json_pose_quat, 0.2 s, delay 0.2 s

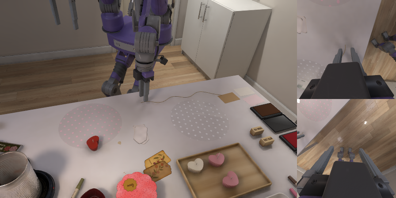R 519 32 271, 0 0 -100, 0 -100 0, 80. L 499 367 30, 0 0 -100, -54 -84 0, 26. Camera 1115 667 583, -70 -32 -64, -44 90 5
{"right": {"position": [0.519, 0.032, 0.271], "rotation": [0.000, -1.000, 0.000, 0.000], "gripper": 0.080}, "left": {"position": [0.499, 0.367, 0.030], "rotation": [0.002, -0.959, 0.283, 0.001], "gripper": 0.026}}

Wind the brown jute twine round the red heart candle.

{"left": {"position": [0.500, 0.368, 0.020], "rotation": [-0.002, -0.959, 0.283, -0.001]}}
